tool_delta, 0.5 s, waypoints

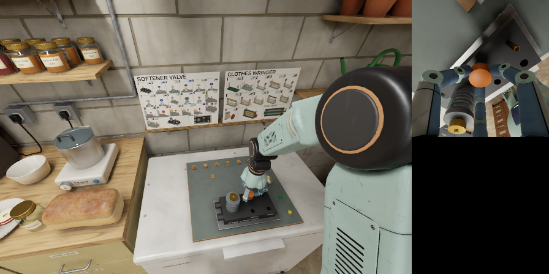R 180 602 374, 0 100 0, 41 0 -91, 34, tips 0 -25 146, 22 12 147, -22 12 146. Base. Camera 704, 0 63 78, 100 0 0

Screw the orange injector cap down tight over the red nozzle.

R500500487500500463509t500497500i504503500m496502500 B500500500
